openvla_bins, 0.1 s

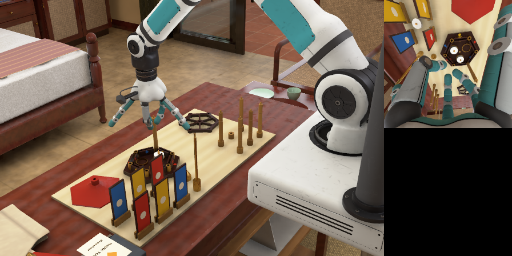R -120 -16 1395, 5 85 52, 15 -52 84, 20, tips 0 -18 145, 112 -36 130, 10 14 145, -11 15 145, -112 -37 130. Base. Camera 875, -4 -87 -49

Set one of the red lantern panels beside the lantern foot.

128 127 123 129 116 121 33 128 129 127 127 129 128 127 126 127 129 126 127 128 128 129 128 128 128
